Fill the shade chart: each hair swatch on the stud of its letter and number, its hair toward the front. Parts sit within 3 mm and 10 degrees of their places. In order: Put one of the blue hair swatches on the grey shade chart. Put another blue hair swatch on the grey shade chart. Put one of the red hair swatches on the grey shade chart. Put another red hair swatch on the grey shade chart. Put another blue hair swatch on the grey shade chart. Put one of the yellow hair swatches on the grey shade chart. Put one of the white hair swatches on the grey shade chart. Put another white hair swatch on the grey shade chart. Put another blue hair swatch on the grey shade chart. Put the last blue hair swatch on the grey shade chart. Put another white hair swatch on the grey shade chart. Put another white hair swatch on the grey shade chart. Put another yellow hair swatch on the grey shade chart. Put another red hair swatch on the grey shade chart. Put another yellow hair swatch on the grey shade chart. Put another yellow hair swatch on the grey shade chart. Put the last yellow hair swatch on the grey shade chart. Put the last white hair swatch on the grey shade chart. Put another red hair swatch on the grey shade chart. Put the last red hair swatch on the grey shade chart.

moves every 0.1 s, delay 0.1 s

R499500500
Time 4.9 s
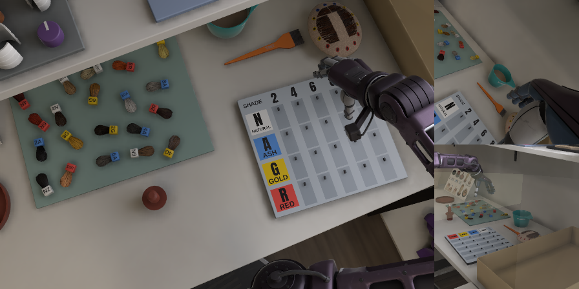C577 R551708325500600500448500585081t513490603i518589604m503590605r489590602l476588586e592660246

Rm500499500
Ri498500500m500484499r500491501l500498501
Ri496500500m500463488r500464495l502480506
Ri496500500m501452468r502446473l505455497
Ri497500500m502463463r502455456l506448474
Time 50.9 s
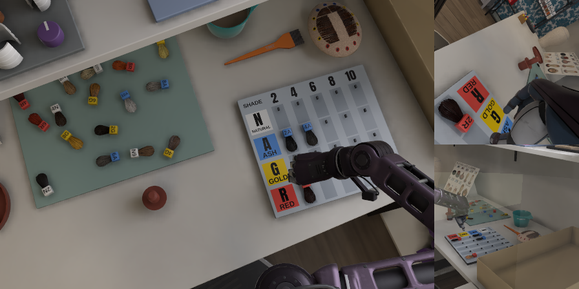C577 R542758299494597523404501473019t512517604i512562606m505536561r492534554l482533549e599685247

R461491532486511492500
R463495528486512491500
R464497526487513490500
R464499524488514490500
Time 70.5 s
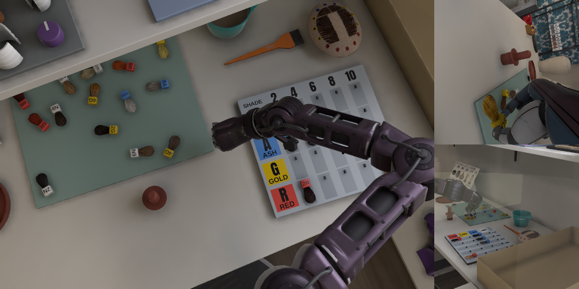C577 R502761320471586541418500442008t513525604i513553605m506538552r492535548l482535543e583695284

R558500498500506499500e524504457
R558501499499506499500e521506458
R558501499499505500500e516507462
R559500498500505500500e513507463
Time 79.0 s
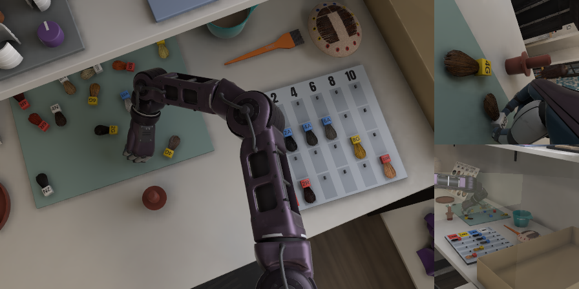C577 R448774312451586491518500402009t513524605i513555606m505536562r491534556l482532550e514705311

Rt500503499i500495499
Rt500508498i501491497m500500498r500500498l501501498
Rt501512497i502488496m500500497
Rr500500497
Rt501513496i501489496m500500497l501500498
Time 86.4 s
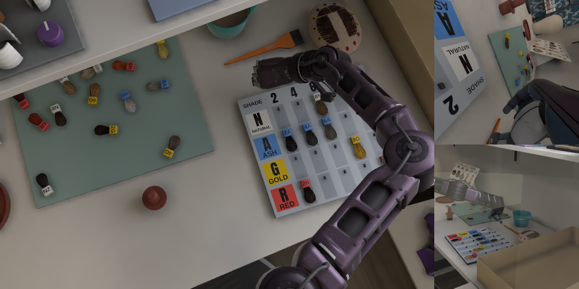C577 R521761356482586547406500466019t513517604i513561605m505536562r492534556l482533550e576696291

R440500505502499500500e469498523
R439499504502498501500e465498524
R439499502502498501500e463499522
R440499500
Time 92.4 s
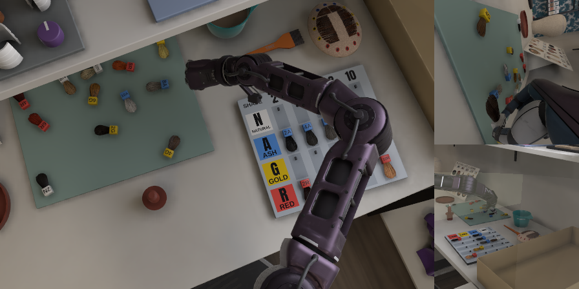C577 R487761357477579557408501462008t513524604i513552605m506538553r491535547l482535542e560695303

R555499491500502500500
R555500489
R554500487
R554500484499501500500
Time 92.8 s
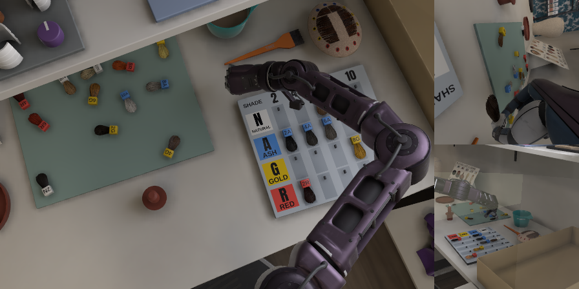C577 R510761354478579557407500464008t513524604i513552605m506538553r491535547l482535542e576696291

R553500483
R553501481500501500500
R549504481
R542509483
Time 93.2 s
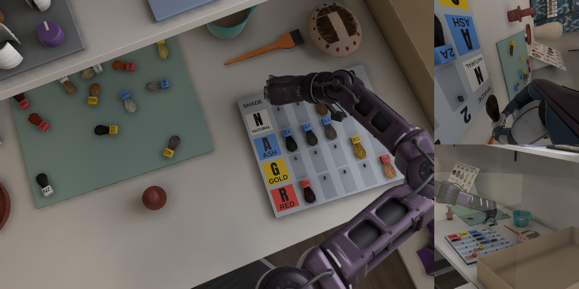C577 R532761347478579557406500465008t513524604i513552605m506538553r491535547l482535542e587696278

R531515487
R517519493
R506517497
R501510499
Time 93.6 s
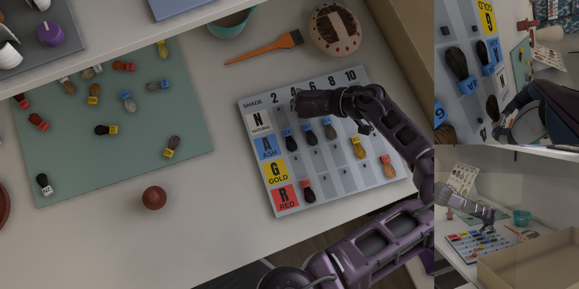C577 R545767341478579558406500465008t513524604i513552605m506538553r491535547l482535542e591696272

R500503499500501499500
hold
hold
hold
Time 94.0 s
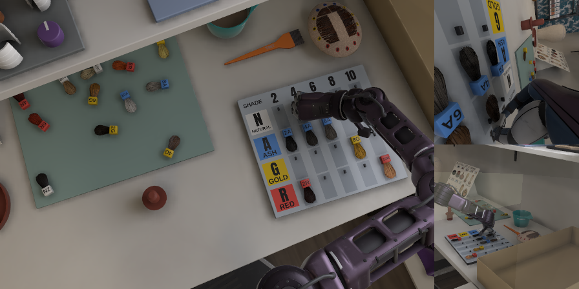C577 R546769341479579558406500466008t513524604i513552605m506538553r491535547l482535542e590697273

hold
R498499500
R497499500
hold
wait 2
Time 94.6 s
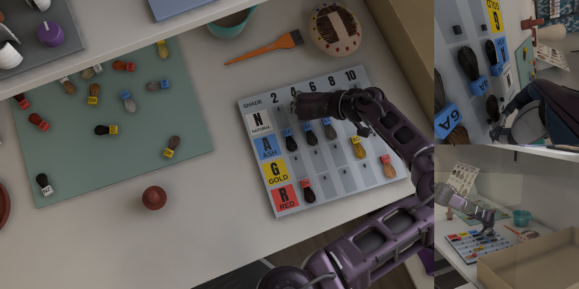C577 R545769341479579558406500466008t513524604i513552605m506538553r491535547l482535542e590697273

R499501500498500501500
R500502500497500501500t502511497r500501500
R500503500497500501500
R499503500
R499503500
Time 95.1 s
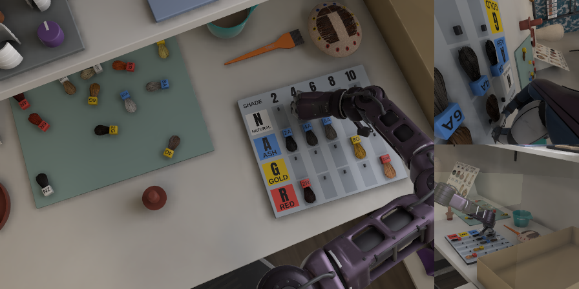C577 R546770341478581555406498466008t513524604i513552605m506538553r491536547l482535542e589697274

R500503500
R499504499
R499504499
R499503499
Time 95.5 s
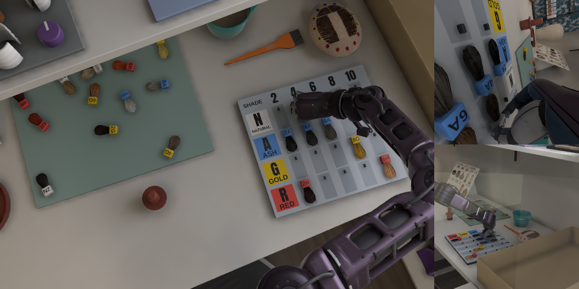C577 R546772342478581555406498466008t514524604i513552605m506538553r491536547l482535542e589697275

R499501500
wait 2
R499500500t501506499i501494499
R499499500t500499500i500499500
Rt500498500i500502500
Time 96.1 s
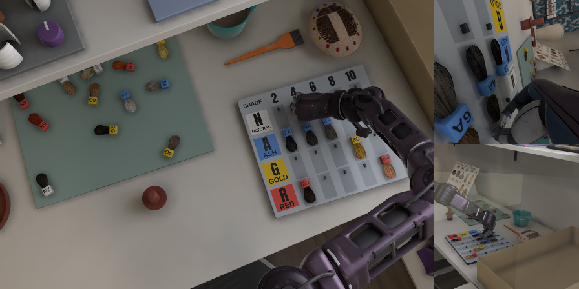C577 R546772341478581555406498466008t513524604i513552606m506538553r491536547l482535542e588697276

Rt500496500i500504500
Rt500493500i500509500m500500502r500500501l500500501
R499497499m500500503r500500503l500498504
R499489499t500497500i500505499m500500505r500499504l500499503
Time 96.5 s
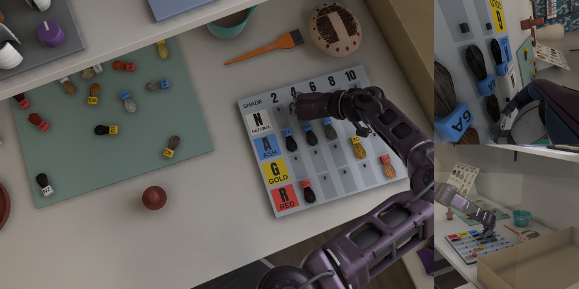C577 R546772342478581555406498466014t513520604i513557606m506538553r491536547l482535542e588697276

R498480500m500500505r500497504l501498505
R491476500m499500505r500498505l500500503
R481477500m499499504
R467483501499499499500m500499503l500500501
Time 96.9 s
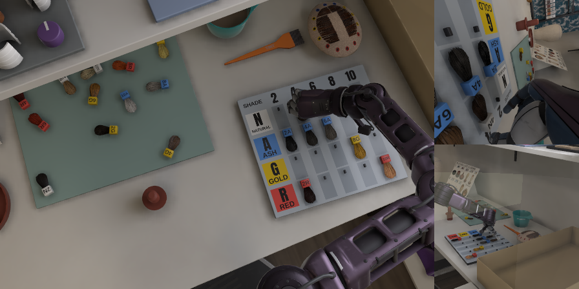C577 R544766342478581555406498466020t513517604i513561605m506537559r492534552l482533547e590696273

R455489502499498499500r500500502l500500501
R447495503499498499500m500500501
R444498503498498499500
R443498503498498499500l501500501e478501529
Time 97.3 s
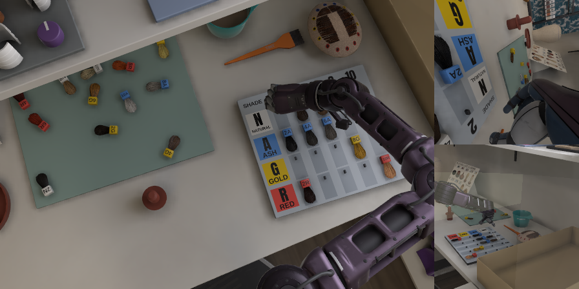C577 R529761342478582553407499464019t513517604i513562605m505536562r492534555l481533549e587696277

R443499502499498499500l501499501e476499531
R443499502499498500500e472499531
R443499502499497500500e469499531
R443499502499497499500
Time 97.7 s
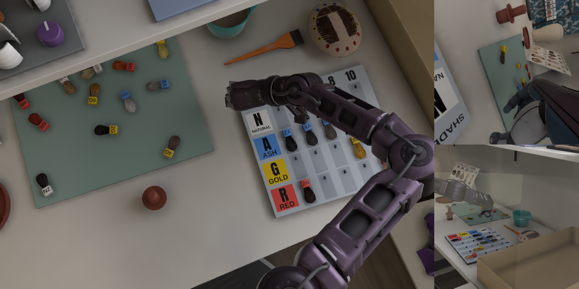C577 R506761344478583551408499462019t513517604i513562605m505537562r492534556l482533550e578696290

R443499502499498499500
R444499502499498499500
R444499502499498499500
R444499502498498499500
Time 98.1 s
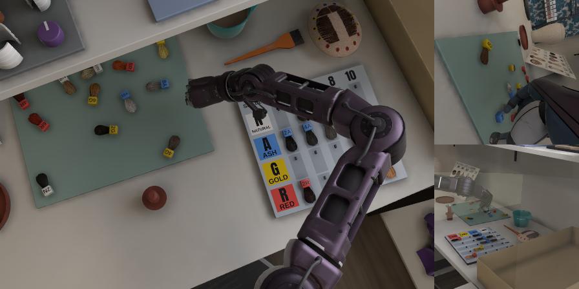C577 R483761345477585548409499459019t513517604i513562605m505537562r492534556l482533550e562695302

R443499502498498499500
R443499502499498499500
R444501502499498499500
R449505501500498499500
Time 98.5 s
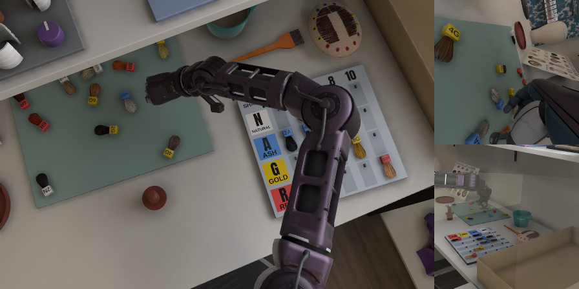C577 R460761347477586545410500456019t513517604i513562605m505537562r492534556l482533550e542694310

R456509501500498499500
R468513500500499500500i500499500
R481516500
R492512499
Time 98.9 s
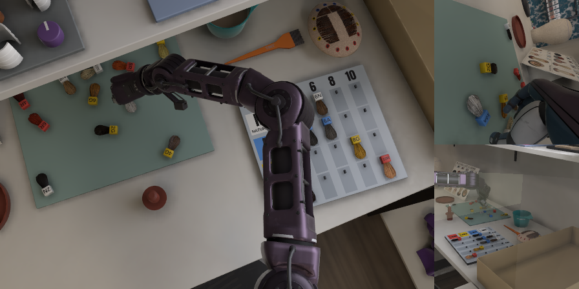C577 R442765347477587544411500453019t513517604i513562605m505537562r492534556l482533550e524698313

hold
hold
hold
hold
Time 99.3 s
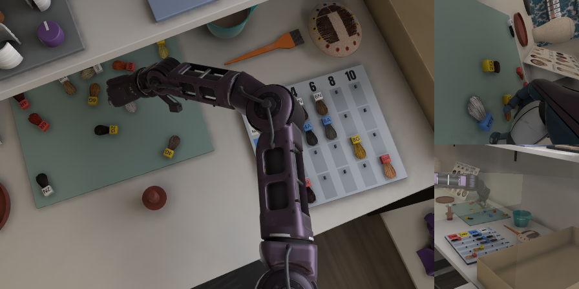C577 R440768347477587544411500454019t513517604i513561605m505537562r492534556l482533550e522701312

hold
hold
R501499499
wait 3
R500504499
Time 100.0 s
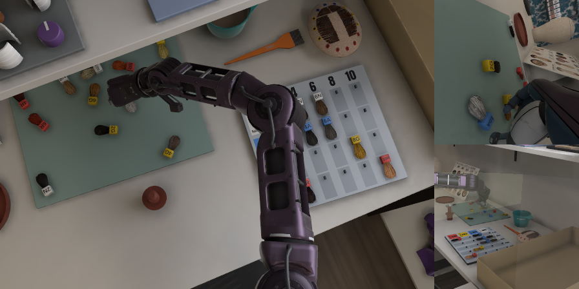C577 R440768347477587544411500454019t513517604i513561605m505537562r492534556l482533550e522700312

R501510499501501500500
R501513499
R500512499t500505500i500497500
R500508499
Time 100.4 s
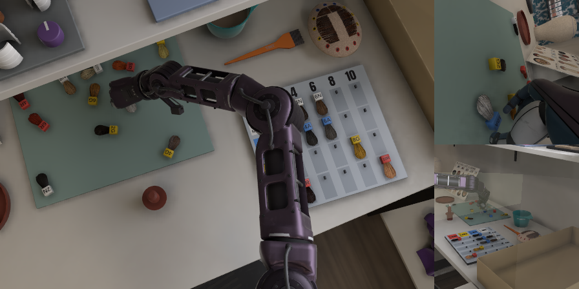C577 R441772348477587545411500454019t513517604i513561605m505537562r492534556l482533550e522702312

R500505499i500497500
R500502499t500504500i500497500
Rt500504500i500497500
Ri500497500
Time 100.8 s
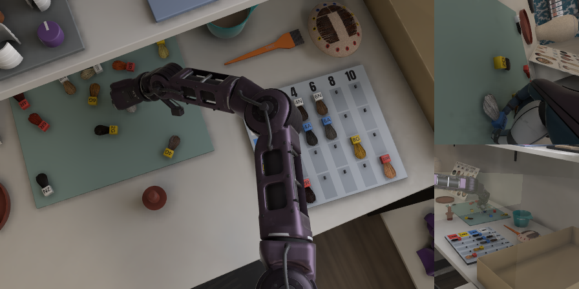C577 R441774348477587545411500454012t513523604i513558605m505537562r492534556l482533550e522705312

Rt500504500i500497500
Rt500504500i500497500
Rt500499500i499500500
Rt500504499i500496499r500500499
R500494499t500508498i501492498m500500498r500500498l500500498
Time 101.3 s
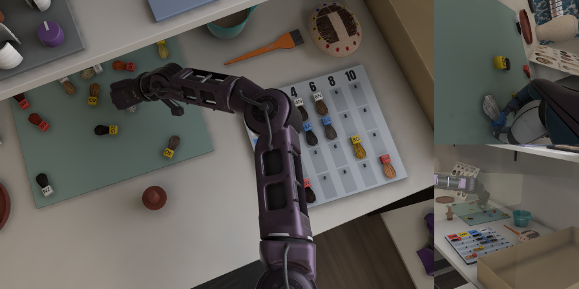C577 R441774348477587545411500454009t513525605i513556605m505537562r492534556l482533550e522705312

R501484499t501512496i502489497m500500497r500500497
R506476498l501500498
R515473498t501511497i501489497m500500497r500500498l501501498
R528477497500501500500r500500498
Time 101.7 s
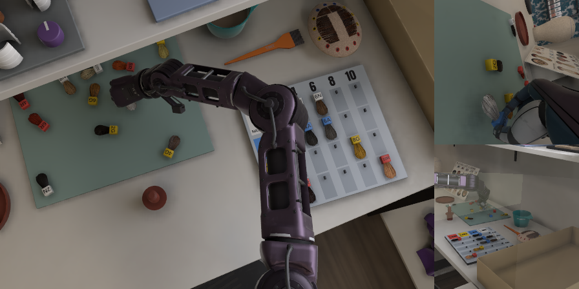C577 R442768347477586545411500454006t513527604i513555605m505537559r492533553l482533548e523700312

R542483496m500500497r500500498l500500498
R551489495500501500500i502489497r500500498l500500498
R556494495499502500500
R558498495m500500498r500500498l500500498
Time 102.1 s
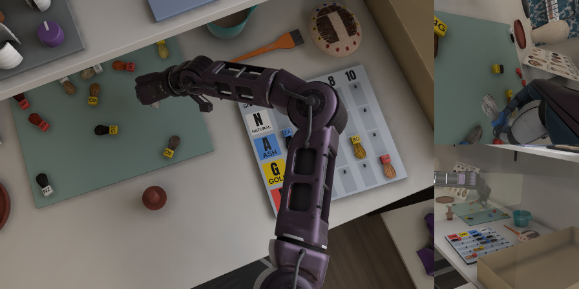C577 R460761346478586545410500456006t513527604i513555605m505537556r492533551l482533545e539693311

R559500495500502500500
R559500495500502500500
R559499495500502500500m500501498r500501498l500501499
R558499495500502499500
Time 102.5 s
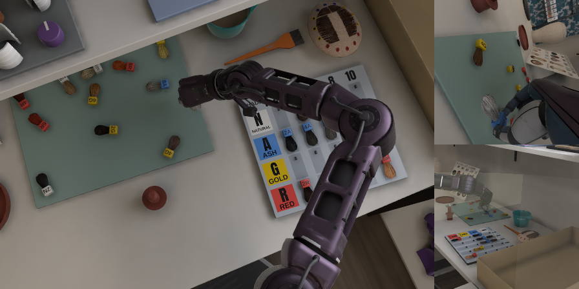C577 R484761345479586546409500459006t513527604i513555605m505537555r492533549l482533544e560694303

R559500495500502499500
R559500495499502500500
R558500496500502500500
R558500496500502500500
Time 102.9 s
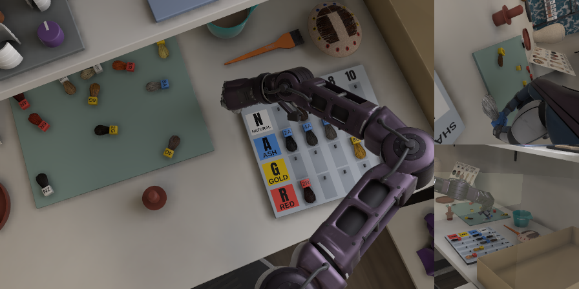C577 R508761343480586546408499461007t513527604i513555605m505538553r492534548l482534543e576695291

R557500496500502500500
R557500495
R558500496500502499500
R558500496500502499500
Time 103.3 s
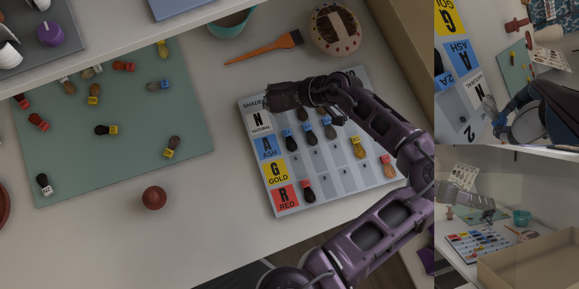C577 R532761341481586547407499463007t513527604i513555605m505538553r492534548l482534543e587695279

R559500496499502499500
R558500495499502500500
R558500496500502500500e506503486
R557500496500502500500
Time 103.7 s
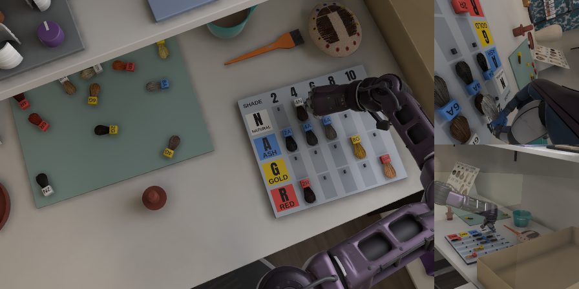C577 R556761339482586547406499466007t513527604i513555605m505538553r492534548l482534543e592695270

R557500496500503499500
R554504496
R548510496
R534515498500501500500
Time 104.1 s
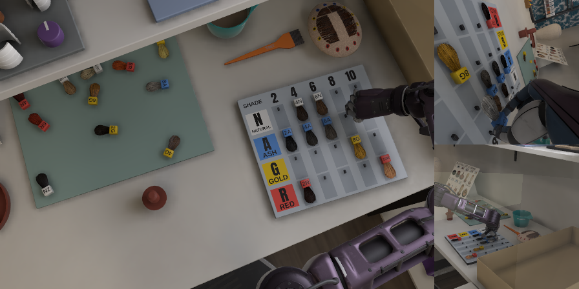C577 R579762338484586548405499469007t513527604i513555605m505538553r492534548l482534543e593696268

R520519499
R508517500
hold
hold
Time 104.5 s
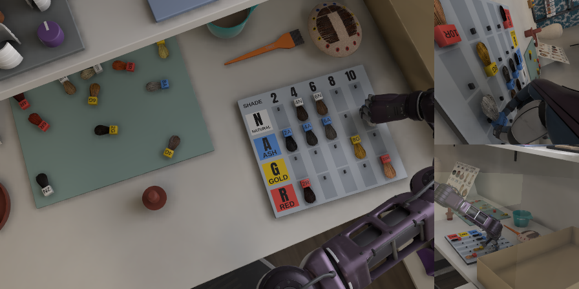C577 R587769338483586548405499469007t513527604i513555605m505538553r492534548l482534543e589698275

hold
hold
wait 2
R497499499
hold
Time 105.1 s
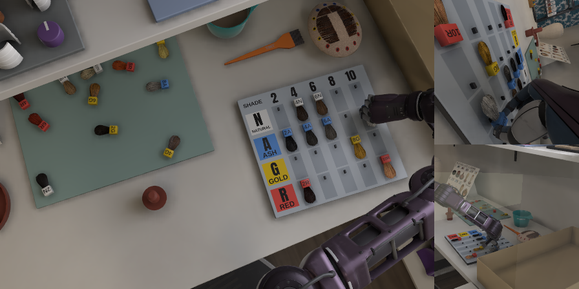C577 R587769338484586548405499469007t513527604i513555605m505538553r492534548l482534543e589698275

hold
hold
R499500500497500499500
R499501500495501499500
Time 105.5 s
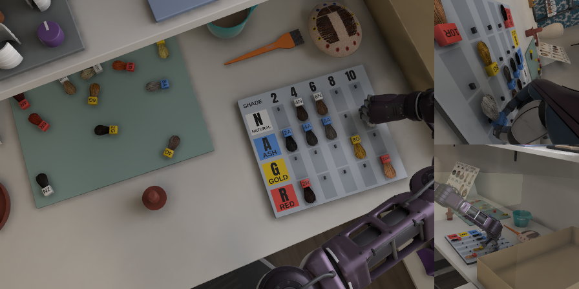C577 R587769337484586548405499470007t513527604i513555605m505538553r492534548l482534543e589698275

R498502500495501499500
R499502499497501499500
R499503499
R499503499
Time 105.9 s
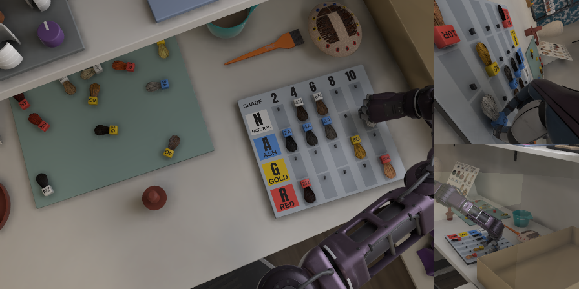C577 R587770338486589543404499471007t513527604i513555605m505538553r492534548l482534543e587698278

R498504499
R498504499
hold
Rt502511497r500501499l500501499
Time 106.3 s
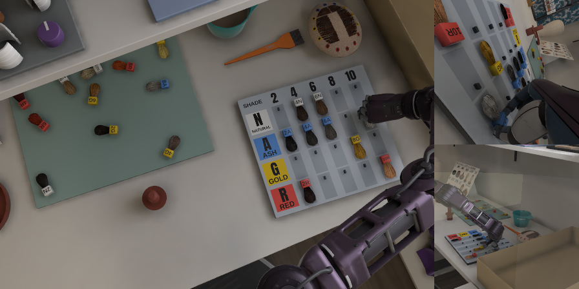C577 R587772338486589543404499471007t513527604i513555605m505538553r492534548l482534543e586699279

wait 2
Rt501506499i500494499
R499499499t499500500i500499500r500499501l500499501
Rt500498500i500502500
R498499500t500496500i500504500
Rt500491500i500506500m500499502r500500502l500500501
R498496499t500492500i500506500m500500505r500500502l501498502
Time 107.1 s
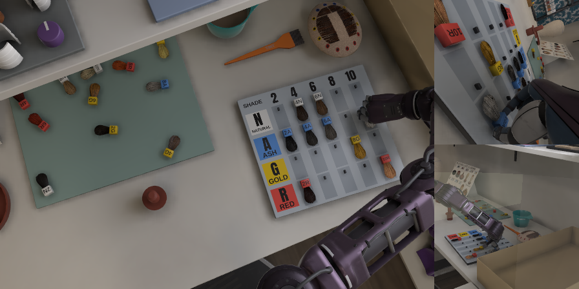C577 R587772337486589543404499471010t512525605i513557605m505538553r492534548l481534543e586699279

R498488499t500495500i500502500m500500505r500500504l501499504
R498480498m500500505
R491477493500501501500m500500504l500500502e514491477
R483479486500503502500m500499504r500500502l500500501e518487468
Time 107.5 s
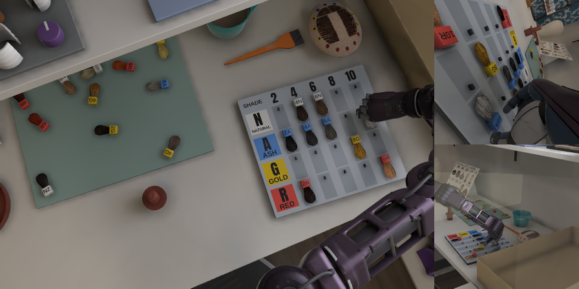C577 R586768338486589543404499471019t512518605i513562605m505537558r492534551l482533547e588698276

R470483477501507502500m500500502l500500501
R460489472502510503500m500500502r500500502
R453493470504514506500m500500501l500500501
R450497470503516508500r500500502l500500501
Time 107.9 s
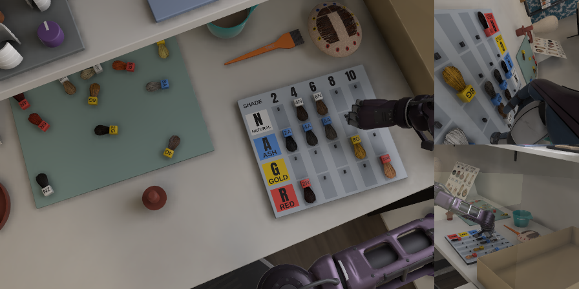C577 R576762330488588545402497479019t512518605i513561605m505537562r492534553l482533548e596692260

R448499472502518508500l500500501
R448500475501519508500l500500501
R448500479499520509500l500500501
R449500483498519509500
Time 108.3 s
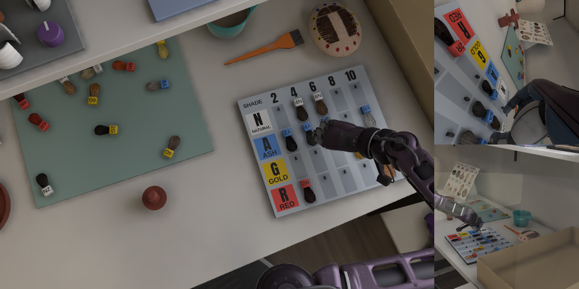C577 R556761319491585551401488503018t512518605i513561605m505536562r492534555l482533549e599688246

R449501487497519508500
R449500491497519507500
R449500496496519507500e494508532
R450499500495519507500e489512543
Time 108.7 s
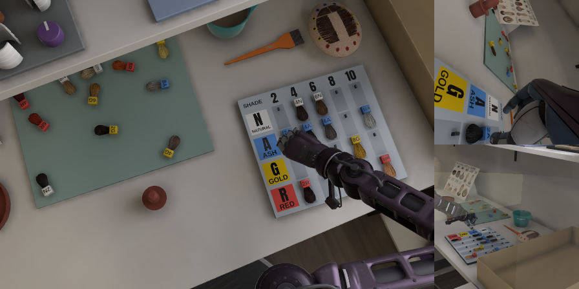C577 R536761314495586550407478530018t512518605i513561605m505536562r492534555l482533550e599689249

R451499504494518506500
R452499507494518505500
R454500511493518504500
R454500515493519504500
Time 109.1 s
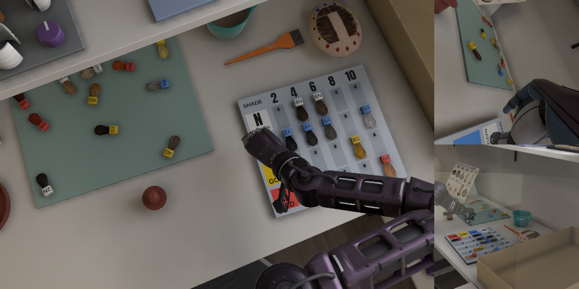C577 R517761315500590544420473554018t512518605i513561605m505536562r492534555l482533550e592694269

R455499519493519503500
R455499522492519503500
R456499526491518502500e445502547
R457499529491518501500e442497541
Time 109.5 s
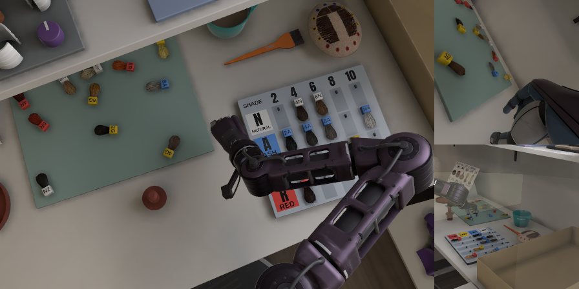C577 R499761322505594533439477576018t512518605i513561605m505536562r492534555l482533550e574701292

R459498532492518500500e445495533
R459499535492518499500e444497527
R459500538491518499500e443494522
R460502540491517498500e439487518
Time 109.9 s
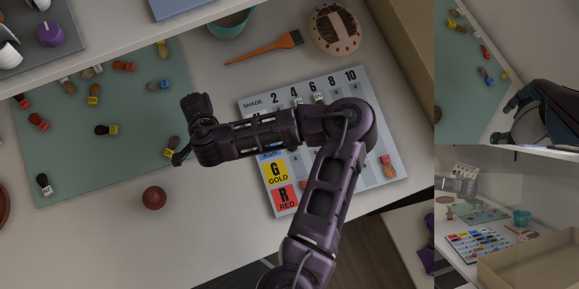C577 R482761334511598518461487591018t512518605i513561605m505536562r492534555l482533550e551699307

R463504541493514498500e440485513
R468507539496511498500e447495507
R477512529498506499500
R487515518499503500500
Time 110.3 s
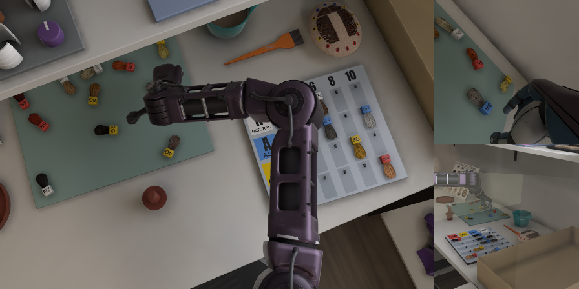C577 R467763350516599505480499598018t512518605i513561605m505536562r492534555l482533550e527695313

R495512509500501500500
R499505503
hold
hold
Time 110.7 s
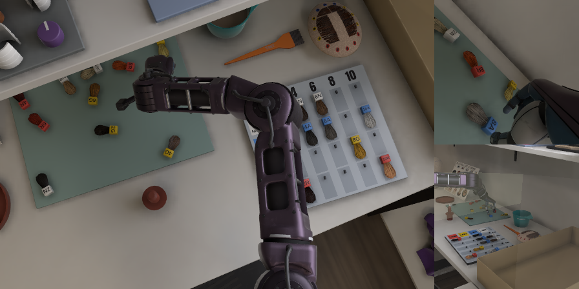C577 R463768355516599502484500599018t512518605i513561605m505536562r492534555l482533550e521699313

hold
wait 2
R501500499
R502500499
hold
